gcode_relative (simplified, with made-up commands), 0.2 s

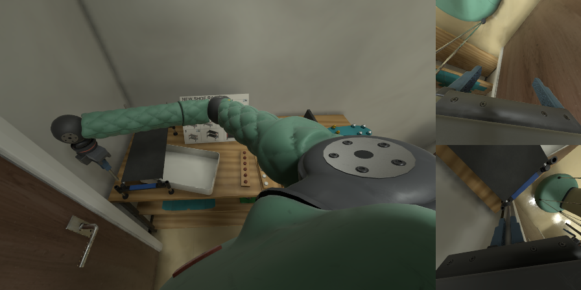R 682 78 1079, 0 0 -100, -89 -46 1, 11. L 155 300 696, 49 -6 -87, 21 98 5, 110. Base. Head -38 50. Camera 118 -44 1652, 50 -40 -77, -62 -79 0

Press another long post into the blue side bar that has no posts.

T1 G91 G1 X11.5 Y23.3 Z-24.1 A0.1 B0.1 C0.5 S0.3
